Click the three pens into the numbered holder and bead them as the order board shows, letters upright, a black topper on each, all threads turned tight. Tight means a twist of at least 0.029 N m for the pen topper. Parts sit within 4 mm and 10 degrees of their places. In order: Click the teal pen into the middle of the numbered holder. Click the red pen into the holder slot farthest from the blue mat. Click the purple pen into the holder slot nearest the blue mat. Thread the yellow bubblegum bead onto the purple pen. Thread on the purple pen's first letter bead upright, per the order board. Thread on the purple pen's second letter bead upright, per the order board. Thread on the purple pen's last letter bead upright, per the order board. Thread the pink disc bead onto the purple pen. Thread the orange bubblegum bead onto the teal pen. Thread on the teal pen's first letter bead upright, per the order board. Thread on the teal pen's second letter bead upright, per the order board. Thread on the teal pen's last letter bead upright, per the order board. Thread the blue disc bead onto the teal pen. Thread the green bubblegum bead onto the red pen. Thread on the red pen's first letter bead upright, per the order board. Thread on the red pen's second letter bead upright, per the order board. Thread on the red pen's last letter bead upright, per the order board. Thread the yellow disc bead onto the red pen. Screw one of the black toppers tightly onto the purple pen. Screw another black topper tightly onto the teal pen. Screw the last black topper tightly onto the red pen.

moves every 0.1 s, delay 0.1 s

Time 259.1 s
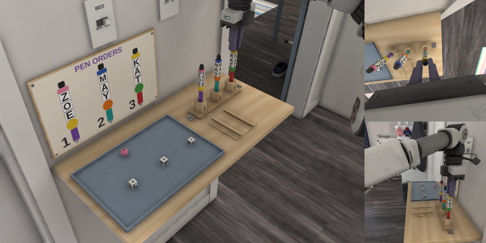C541 R542627488500600500563500578012e628590474

R500500500500504499500
R500501500500524499500
R500502500500546500497
R500503500500557500497
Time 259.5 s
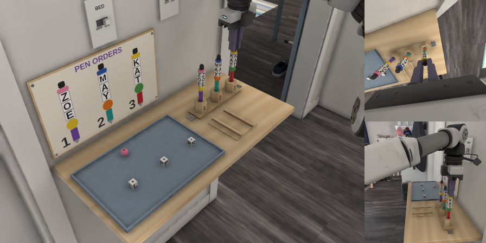C541 R542627488500600501580499560012e628588474

R500503500500559500494e502482493
R500503500500558500494
R500503500500558500500
R500503500500559500500e501496498
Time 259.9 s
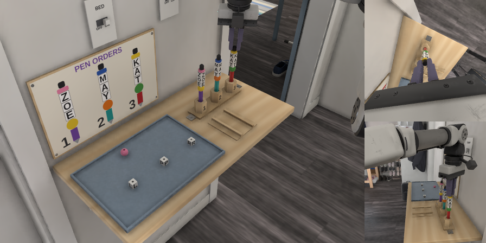C541 R542627488500600501597500477012e629581471

R500503500500559500500
R500503500500558500500e501503501
R500503500500558500500e501503501
R500503500500558500500e501505502
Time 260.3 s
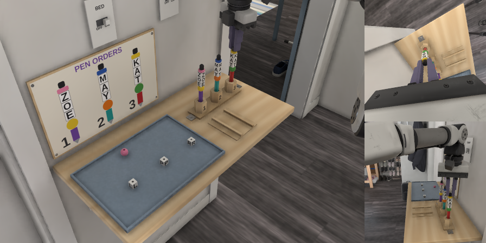C541 R542627488500600501544501410012e629579470

R500503500500559500500
R500503500500559500500e500501500
R500503500500558500500e500502501
R500503500500558500500e500505502
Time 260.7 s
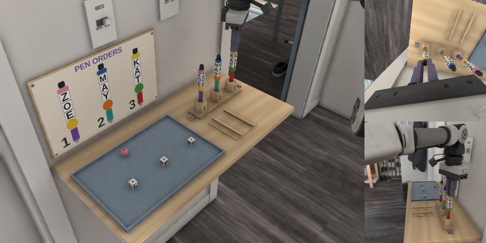C541 R542627488500600501459501409012e629579470

R500503500500558500500e500500500
R500503500500558500500e500503501
R500503500500559500500e500502501
R500503500500559500500e500500500
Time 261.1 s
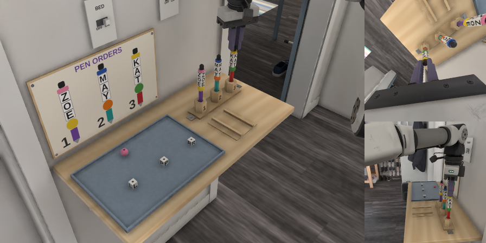C541 R542627488500600501404500473012e629579470

R500503500500559500500e500500500
R500503500500559500500e500502501
R500503500500559500500e499504502
R500503500499559500500
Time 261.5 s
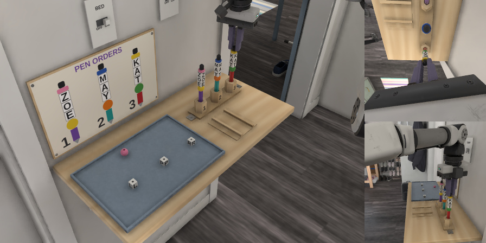C541 R542627488500600501418499557012e629579470

R500503500499555500500
R500503500500535500500
hold
hold
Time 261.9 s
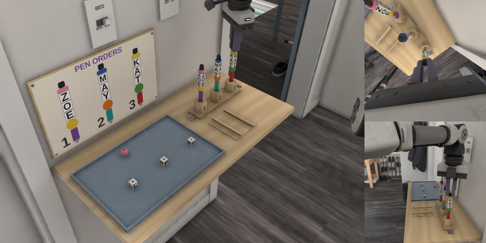C541 R542627488500600501467499594012e629575469

hold
R500503500499501500517
hold
R500503500500500500500
hold
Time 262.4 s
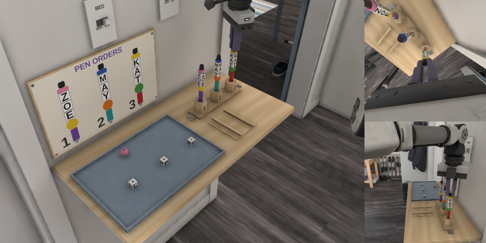C541 R542627488500600500468500595012e629575469

hold
R500499500
hold
hold
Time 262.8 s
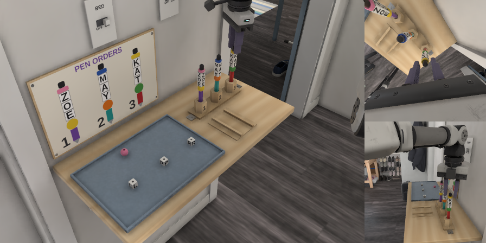C541 R542628488500600501468499595029e629575469

hold
R501492499
R502483496
R507476487e506492494
R513473476e513502497
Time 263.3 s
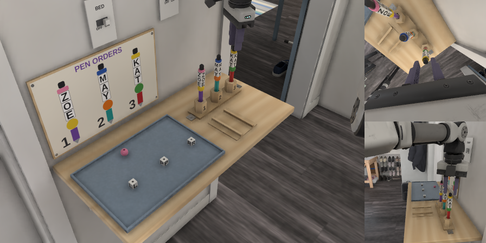C541 R542624487500600501468499595029e630574468

R520475464e520502494
R524479458e524497489
R523482458e521498490
R520485464e517500492
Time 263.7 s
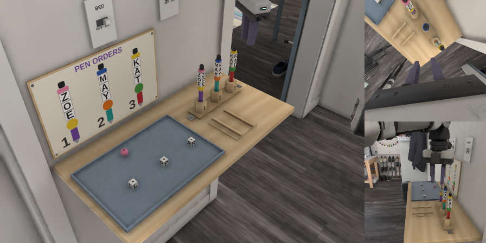C541 R550614473499600501468499595029e638573464

R515490474e510504497
R510493483e505504499
R504497492
hold
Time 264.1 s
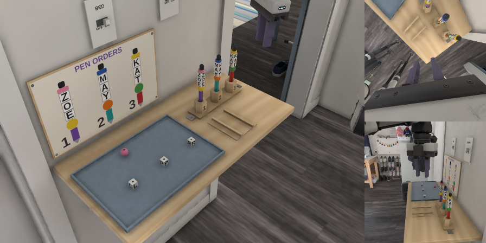C541 R556608461500600501468499595029e644574462

R500500500
hold
hold
hold
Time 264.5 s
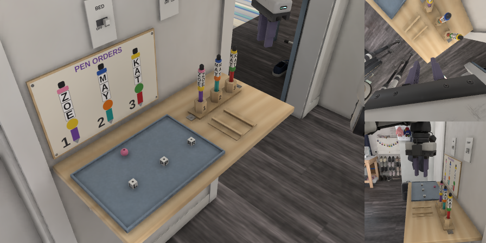C541 R557608461500600501468499595029e644574462

hold
hold
hold
hold
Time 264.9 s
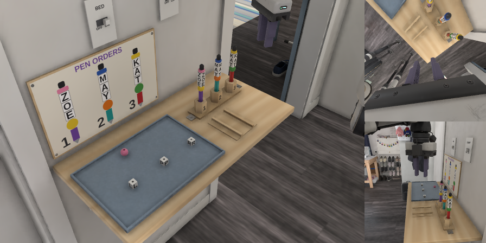C541 R557608461500600500468499595029e644574462

done
